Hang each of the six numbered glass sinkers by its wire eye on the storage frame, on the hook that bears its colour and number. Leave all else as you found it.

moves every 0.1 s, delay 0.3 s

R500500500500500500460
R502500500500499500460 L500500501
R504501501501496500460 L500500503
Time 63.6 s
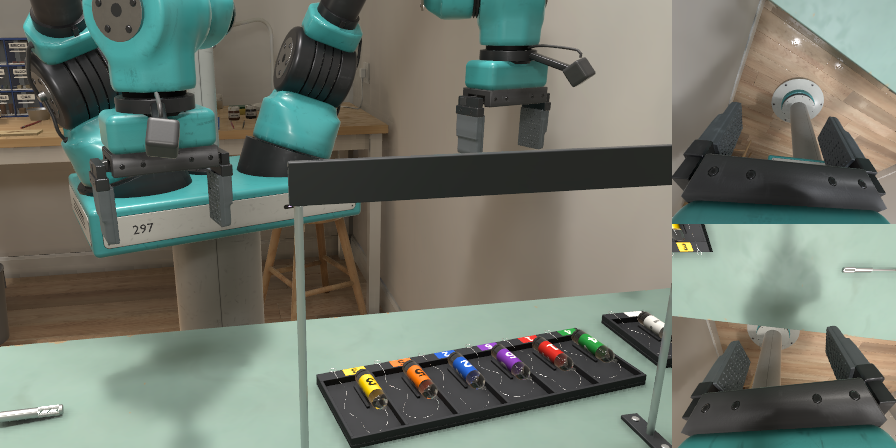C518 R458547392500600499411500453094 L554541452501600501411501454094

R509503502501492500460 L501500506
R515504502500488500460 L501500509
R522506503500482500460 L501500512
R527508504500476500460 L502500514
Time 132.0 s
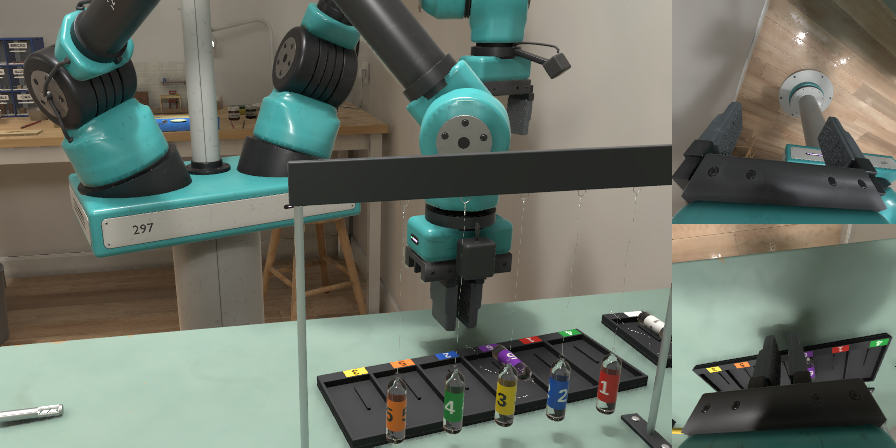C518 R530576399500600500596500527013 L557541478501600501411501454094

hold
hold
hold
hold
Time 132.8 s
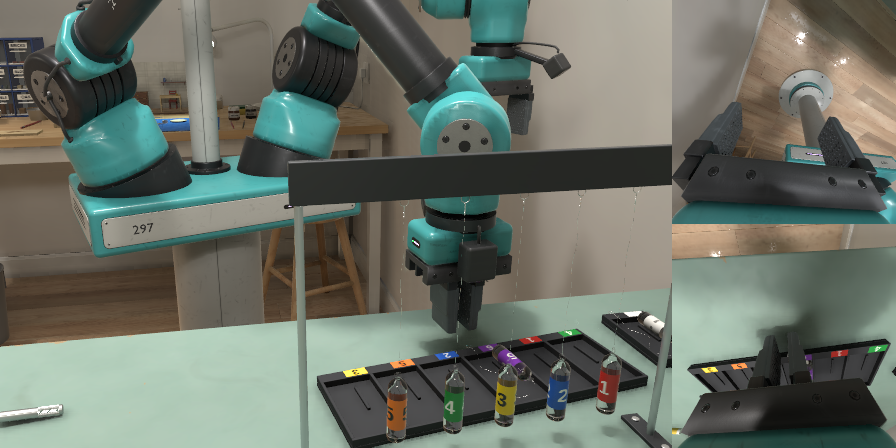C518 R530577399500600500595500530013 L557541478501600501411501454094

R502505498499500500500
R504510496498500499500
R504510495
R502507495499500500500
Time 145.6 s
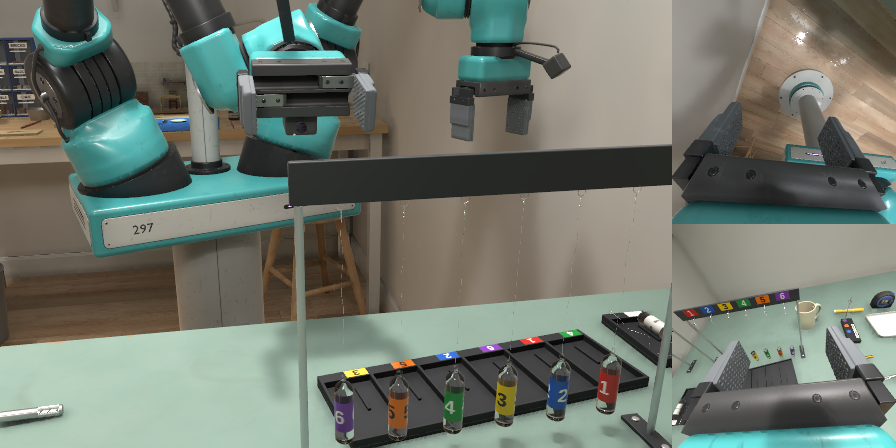C518 R494518386516519403401500484094 L557541479501600501411501454094

hold
hold
hold
hold
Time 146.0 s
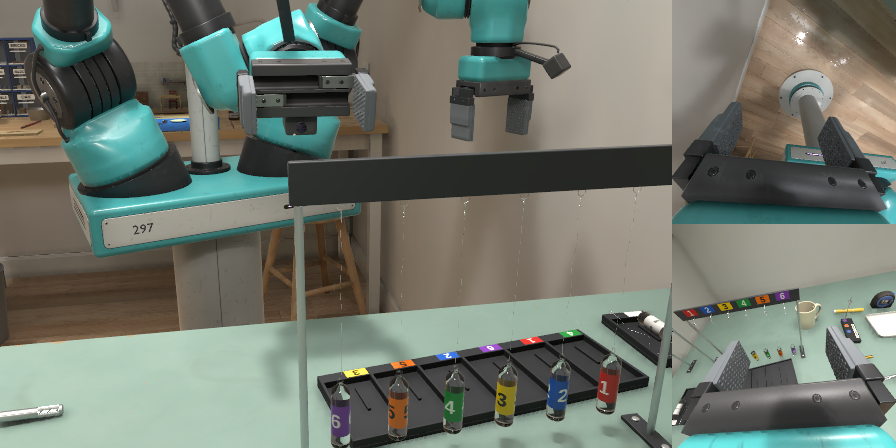C518 R494518386516519403401500484094 L557541479501600501411501454094

hold
hold
hold
hold
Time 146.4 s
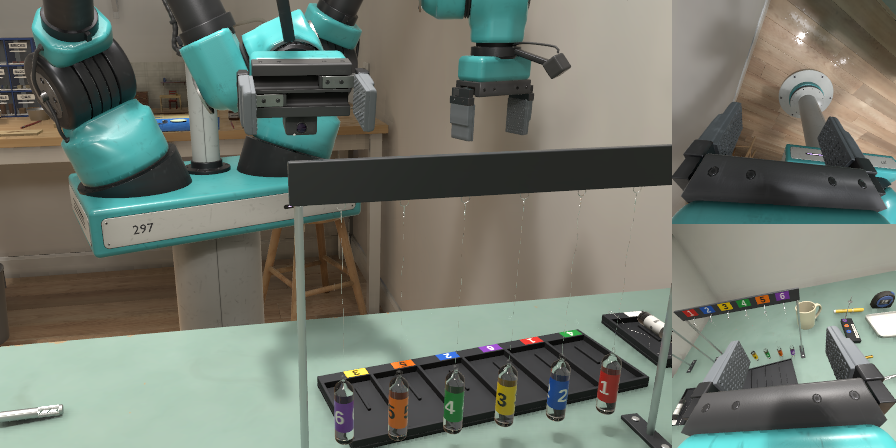C518 R494518386516519403401500484094 L557541479501600501411501454094

hold
hold
hold
hold
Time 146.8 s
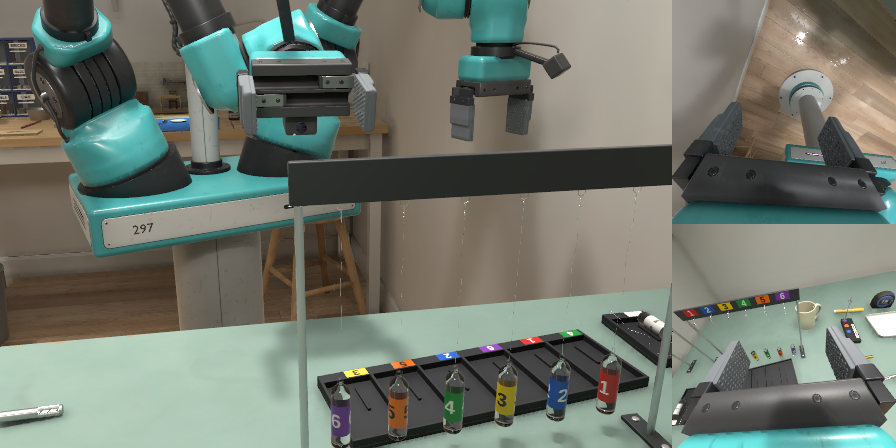C518 R494518386516519403401500484094 L557541479501600501411501454094

hold
hold
hold
hold
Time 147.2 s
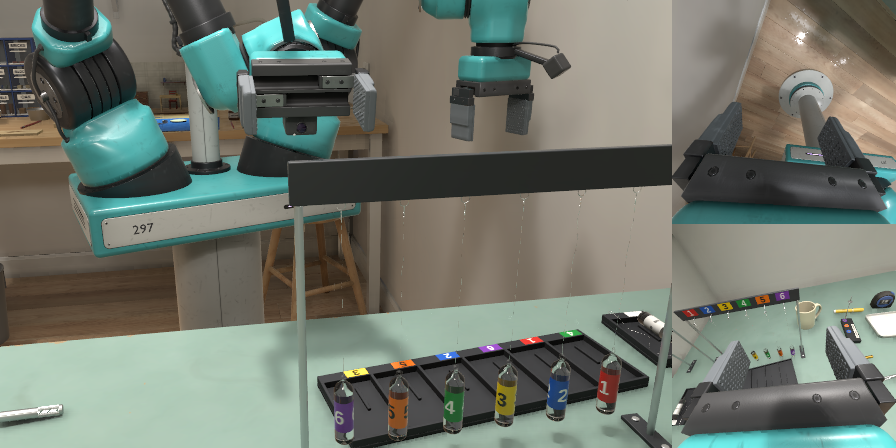C518 R494518386516519403401500484094 L557541479501600501411501454094

hold
hold
hold
hold
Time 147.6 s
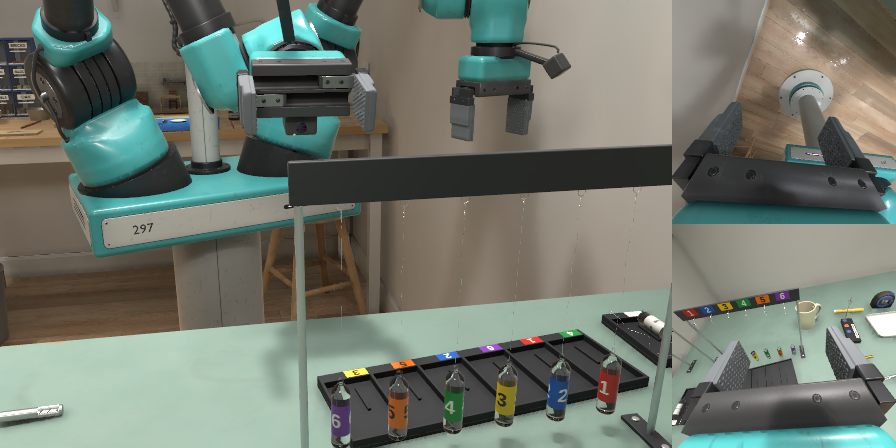C518 R494518386516519403401500484094 L557541479501600501411501454094

hold
hold
hold
hold
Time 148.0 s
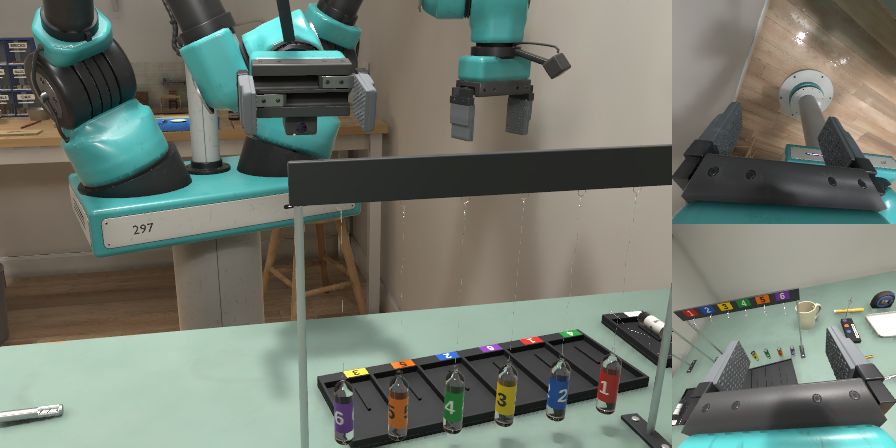C518 R494518386516519403401500484094 L557541479501600501411501454094

hold
hold
hold
hold
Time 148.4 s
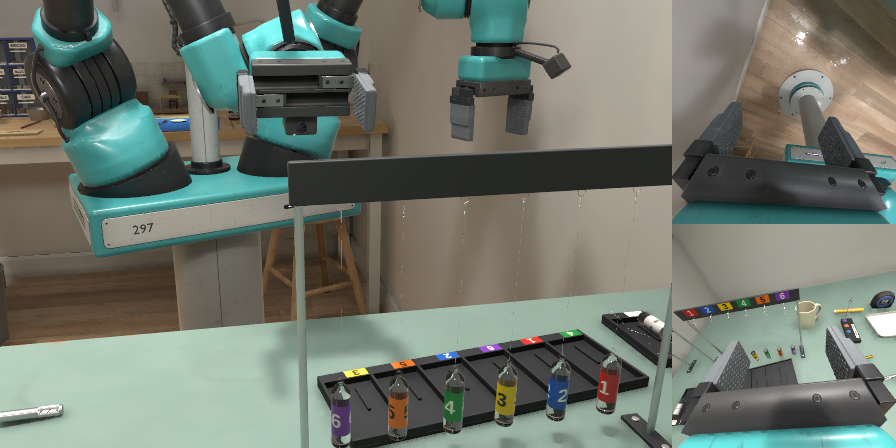C518 R494518386516519403401500484094 L557541479501600501411501454094

hold
hold
hold
hold
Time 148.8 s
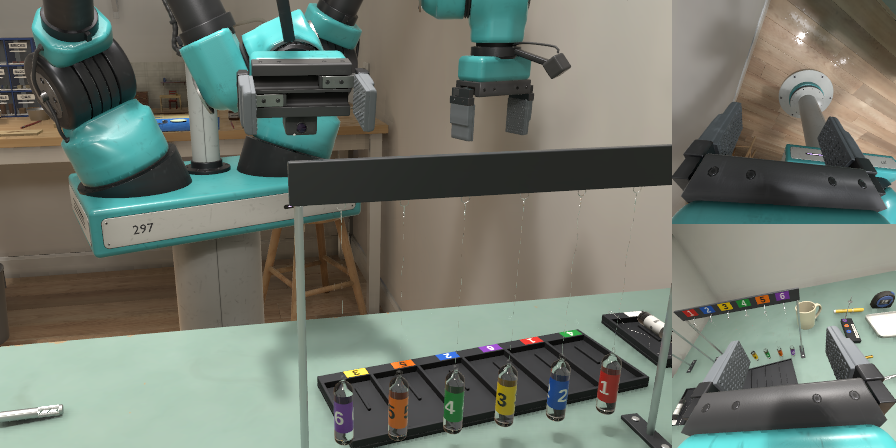C518 R494518386516519403401500484094 L557541479501600501411501454094

hold
hold
hold
hold
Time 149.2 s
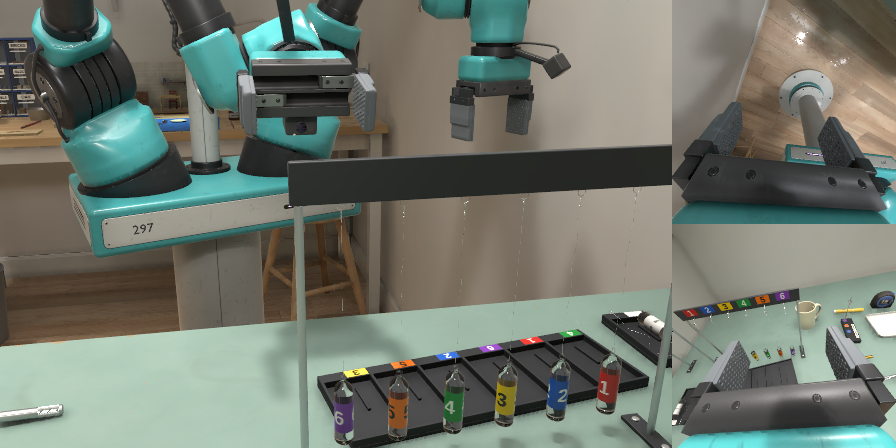C518 R494518386516519403401500484094 L557541479501600501411501454094

done
